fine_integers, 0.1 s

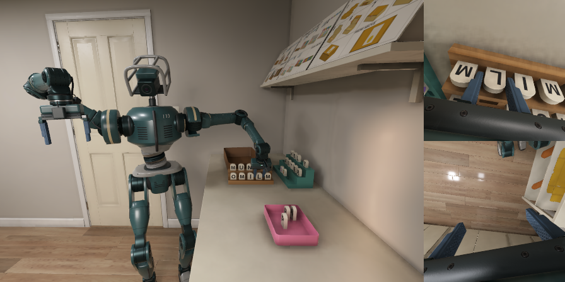R 372 -303 1187, 0 0 -100, 0 100 0, 110. L 207 581 854, -40 16 -91, -37 -93 0, 41. Base. Camera 1163 -30 1315, -93 30 -21, 32 95 -2
37235,-30311,118678,11,-31415,-23,11000,20696,58100,85362,-29367,5565,6546,4080,0,0,0

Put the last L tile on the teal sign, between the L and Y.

37239,-30313,118672,11,-31413,-24,11000,20705,58099,85261,-29403,5467,6554,2608,-1,-4,-3
